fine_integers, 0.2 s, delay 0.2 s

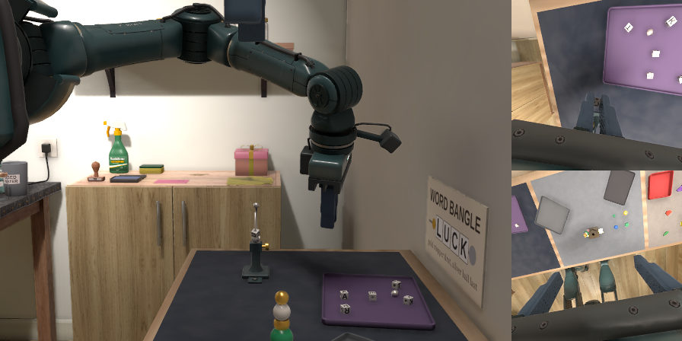R 391 -144 1059, 0 0 -100, 0 -100 0, 110. L 495 323 811, 1 31 -95, -27 -92 -30, 10. Base. Camera 410 -530 1008, -3 99 -14, 100 3 0
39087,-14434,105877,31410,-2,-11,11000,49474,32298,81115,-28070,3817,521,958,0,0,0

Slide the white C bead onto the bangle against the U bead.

39084,-14419,105924,31413,3,2,11000,45751,33135,83201,-26212,-5375,-1281,694,-8,4,0
